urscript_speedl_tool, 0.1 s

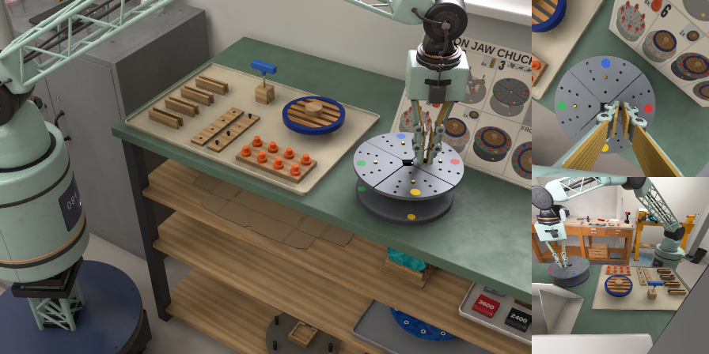R 333 904 1219, 1 100 0, 99 -1 -12, 8. Base. Camera 1025, -2 62 78, 100 4 0

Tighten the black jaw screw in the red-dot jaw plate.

speedl(in_tool([-0.009, 0.001, 0.000, 0.01, -0.01, 1.51]), a=5)
rq_move(255)
set_base([0.000, 0.000, 0.00])
